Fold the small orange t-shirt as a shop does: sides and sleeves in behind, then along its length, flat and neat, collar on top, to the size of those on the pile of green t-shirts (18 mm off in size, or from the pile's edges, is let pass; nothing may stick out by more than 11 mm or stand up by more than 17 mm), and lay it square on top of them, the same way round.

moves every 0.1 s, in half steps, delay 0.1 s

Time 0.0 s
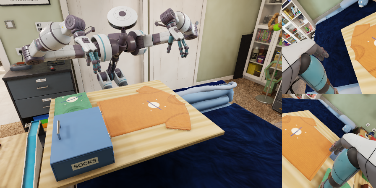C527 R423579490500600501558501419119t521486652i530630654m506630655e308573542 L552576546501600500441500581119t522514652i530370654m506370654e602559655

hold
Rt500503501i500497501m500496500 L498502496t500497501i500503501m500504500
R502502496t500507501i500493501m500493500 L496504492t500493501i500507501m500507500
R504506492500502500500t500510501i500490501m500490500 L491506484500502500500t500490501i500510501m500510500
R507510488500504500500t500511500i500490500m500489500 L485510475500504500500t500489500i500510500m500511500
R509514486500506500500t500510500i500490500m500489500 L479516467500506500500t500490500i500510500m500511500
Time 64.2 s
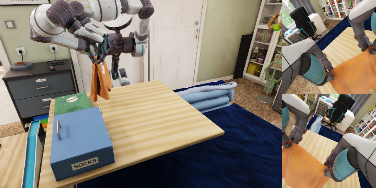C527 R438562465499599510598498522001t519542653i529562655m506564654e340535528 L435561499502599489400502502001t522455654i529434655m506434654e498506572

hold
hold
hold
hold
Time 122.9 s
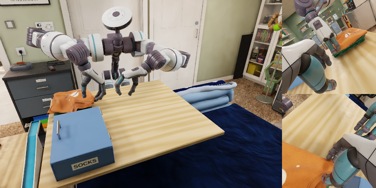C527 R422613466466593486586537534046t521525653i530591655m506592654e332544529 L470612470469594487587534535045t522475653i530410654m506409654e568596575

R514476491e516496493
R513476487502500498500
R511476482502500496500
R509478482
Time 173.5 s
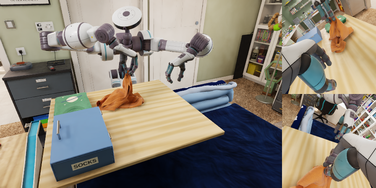C527 R474589496500600500600500500000t521544653i532561655m505561653e345551537 L543603493493600497591508540045t522475653i530410654m506409654e606585602

R442478499500522500500 L451506476500502496500e475488467
R440480499500522500500 L449504474500502496500
R436484499500522500500e450512536 L447508474502502496500
R436486497500522502500e454514534 L445508474502502496500
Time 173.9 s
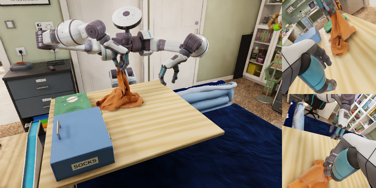C527 R462584496501600500599499484000t521544653i532561655m505561653e334550545 L533604488495600498592505539045t522475653i530410654m506409654e600583594

R438488497500522502500 L445508474500500496500
R442490499500520500500 L449506476500500496500
R448494500500516500500 L457506480500502496500
R456496500500514500500 L463504484
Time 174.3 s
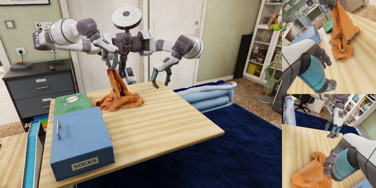C527 R449582496500600500595500468000t521544653i532561655m505561653e325553552 L522606482498600499592502538045t522475653i530410654m506409654e593583586

R470498499500510500500 L472504489500500498500e485492485
R482498499500506502500 L482504491
R492500502
hold
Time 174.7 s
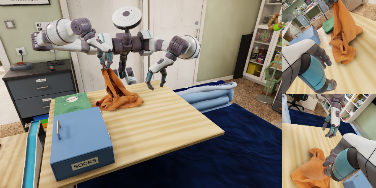C527 R442581496500600500592500461000t521544653i532561654m505561653e320555556 L515606480500600500593500537045t522475653i530410654m506409654e589581582

hold
hold
hold
hold
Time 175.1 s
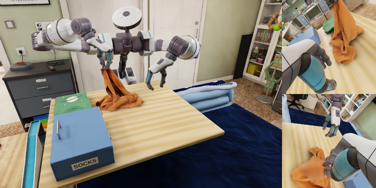C527 R441581496500600500592500461000t521544653i532561654m505561653e320555557 L515607480500600500593500537045t522475653i530410654m506409654e589581582

hold
L494500502500502502500
L486500503500502506500
L474502505497504512500
L468502507495504516500
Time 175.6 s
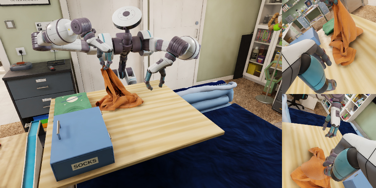C527 R441581496500600500592500461000t521544653i532561654m505561653e320555557 L513607480497600499593503536045t522475653i530410654m506409654e589582582

L464504508493506520500
L462506508493506522500
L462510508493506524500e506542508
L464512506493506524500e504544508
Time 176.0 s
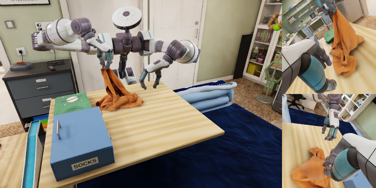C527 R441581496500600500592500461000t521544653i532561654m505561653e320555557 L504608482483598495593518532045t522475653i530410654m506409654e589590583

L468514507493506524500e502548508
L470516507493506524500e500552508
L474518507493506524500
L476520507493506524500
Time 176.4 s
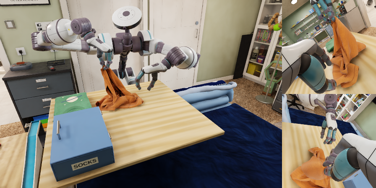C527 R441581496500600500592500461000t521544653i532561654m505561653e320555557 L497610483466594491590535526045t522475653i530410654m506409654e590599585

L480520505493506524500
L482524505495506522500
L484532505495506518500
L486538505497506514500
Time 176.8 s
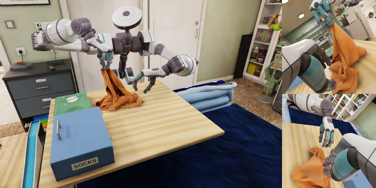C527 R441581496500600500592500461000t521544653i532561654m505561653e320555557 L492615484451587489584550520045t522475653i530410654m506409654e589612587

L488544503498504510500e494538508
L492544502500504508500
L496536502500502506500
L498524502500502504500
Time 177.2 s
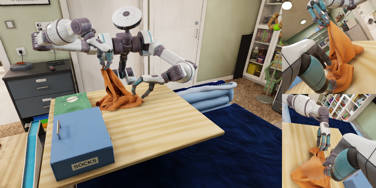C527 R441581496500600500592500461000t521544653i532561654m505561653e320555557 L489623485445583489581556517045t522475653i530410654m506409654e587620588

L498512502
hold
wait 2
L500502500
L500504500
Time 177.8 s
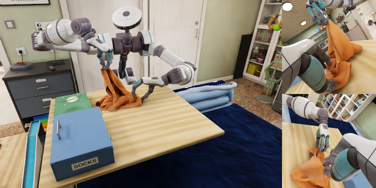C527 R441581496500600500592500461000t521544653i532561654m505561653e320555557 L489626485444582489581557516045t522475653i530410654m506409654e586623589

L500504500
L500504500
L500506500
L500506500
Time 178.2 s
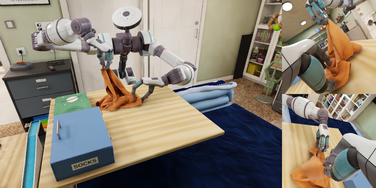C527 R441581496500600500592500461000t521544653i532561655m505561653e320555557 L489626485444582489581557516045t522475653i530410654m506409654e586624589

hold
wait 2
L500504500
L500506500
L500508500
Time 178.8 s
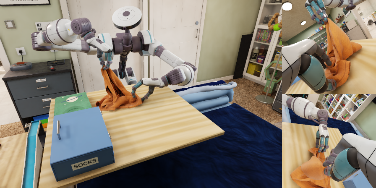C527 R441581496500600500592500461000t521544653i532561655m505561653e320555557 L489627485444582489581557516045t522475653i530410654m506409654e586624589

L500506500
L498506500
L498506500t499502500
hold
Lt499503501
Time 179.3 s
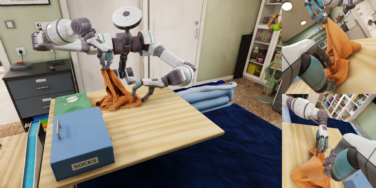C527 R441581496500600500592500461000t521544653i532561655m505561653e320555557 L489628485444582489581557516043t522473653i530410654m506409654e586625589

R500500498 L502504500
L508504500t500504501
L514504503t500505501
L522504503
L528504505t500507501
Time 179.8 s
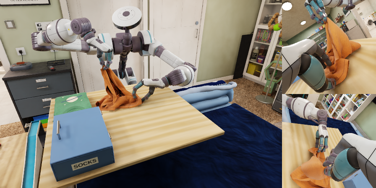C527 R441581496500600500592500461000t521544653i532561655m505561653e320555557 L490628485444582489581557516042t521472653i530410654m506409654e586625590

L530504505
L528504505t500508500
L528506503
L528506503t499508500
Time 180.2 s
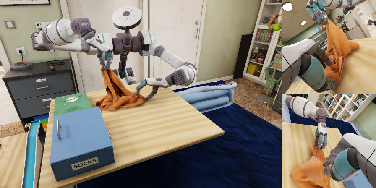C527 R441581496500600500592500461000t521544653i532561655m505561653e320555557 L496628486444582489581557516043t521472653i530410654m506409654e589625593

L528506505t499508501
L524506505t499509501
L520506503
L514506501
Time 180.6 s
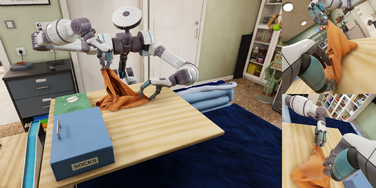C527 R441581496500600500592500461000t521544653i532561655m505561653e320555557 L501628487444582489581557516044t521474653i530410654m506409654e590626595

hold
Lt500509501
hold
hold
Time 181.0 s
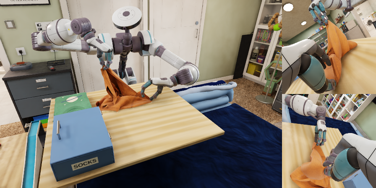C527 R441581496500600500592500461000t521544653i532561655m505561653e320555557 L502628488444582489581557516044t521474653i530410654m506409654e591626595

hold
Lt500509501
L500506498500500498500
R504504498 L498506498500498494500
R506506498 L496508496501500488500
R508508498 L496508496503502482500
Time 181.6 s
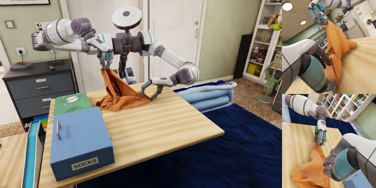C527 R441581496500600500592500461000t521544653i532561655m505561653e320555556 L502628488446583489582555517045t522475653i530410654m506409654e591625595

R508508498500502498500 L494510496505502480500t499509501
R510510496 L492510498505502478500
R510508498 L492510498503502478500
R510508498 L494512498503504478500e495462480
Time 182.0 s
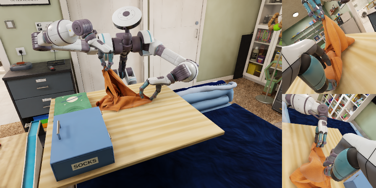C527 R443583496500600500592499460000t521544653i532561654m505561653e321555556 L501629487458590492589543517045t522475653i530410654m506409654e590618591

R510508498 L494512498505504480500e495462480
R510508496 L494512496503504478500t499508501
R510510496 L494512498503502478500
R508508496 L494514498503502478500t499506500
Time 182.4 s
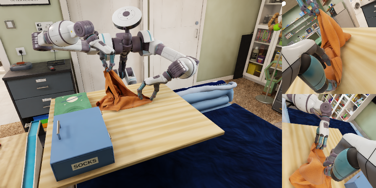C527 R445585496500600500592499460000t521544653i532561655m505561653e322555555 L500630487472596495595528515047t521477654i530410654m506409654e589610586

R508508498 L494514498505502480500t499505500
R510508498 L496514498503504480500
R510510496 L496514496503504480500t499503500
R508508496 L496512496503502480500t500499500
